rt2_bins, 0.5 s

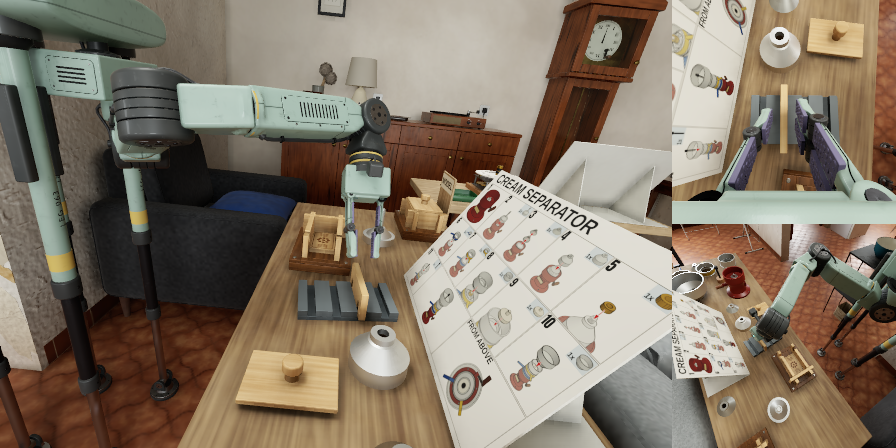R 747 -211 118, 7 -51 -86, -99 -13 0, 29. Base. Camera 692 -746 368, 0 93 -37, 99 4 10

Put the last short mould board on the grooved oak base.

0 128 128 124 128 128 128 193 128 128 128
